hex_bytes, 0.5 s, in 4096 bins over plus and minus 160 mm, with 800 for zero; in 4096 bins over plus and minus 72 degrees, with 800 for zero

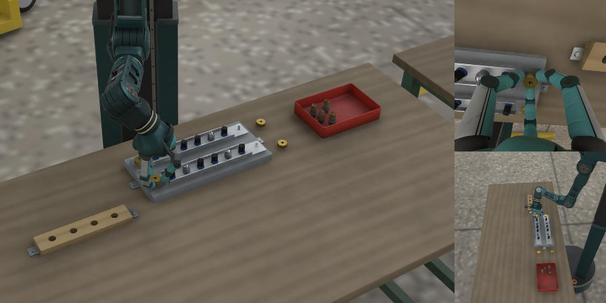R -127 1186 1369, 1 100 0, -99 1 -13, 23, tips 0 -19 153, 17 10 152, -17 10 153. Base. Camera 1229, 2 63 78, 100 -4 0

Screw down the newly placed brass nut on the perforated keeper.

8028088027FB805B31F7F8008697D27857AD7BA88B7B87AF800800800
